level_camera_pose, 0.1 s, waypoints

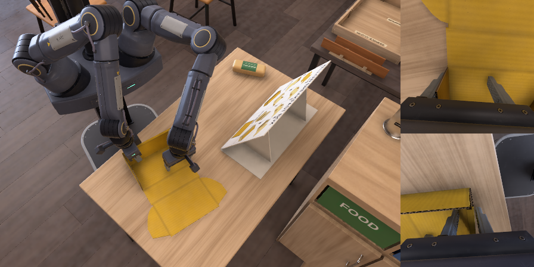R -240 1060 572, 15 99 8, -53 1 85, 32. L -80 1070 546, -8 99 13, -85 0 -53, 81. Base. Camera 1086, 0 85 53, 100 0 0
R440765393515599508447501585032 L480768386492599513415500447081 B500500500

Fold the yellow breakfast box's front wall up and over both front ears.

R438767395514599509446500584000 L480771387494599516415503447081
